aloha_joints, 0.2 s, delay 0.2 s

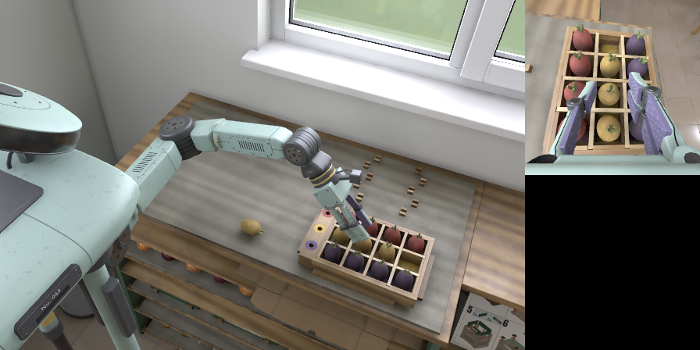R joints -8 90 72 104 86 61 -10, 561 -504 106, -9 -71 -70, -99 0 13, 44. Torso joints 560. Base. Camera -210 -618 1014, 64 31 -70, 44 -90 0
[-0.137, 1.568, 1.262, 1.812, 1.493, 1.073, -0.169, 0.37, 0.560, 0.000, 0.000, 0.000]

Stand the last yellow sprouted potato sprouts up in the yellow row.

[-0.138, 1.684, 1.228, 1.792, 1.369, 1.251, -0.175, 0.37, 0.560, 0.000, 0.000, 0.000]
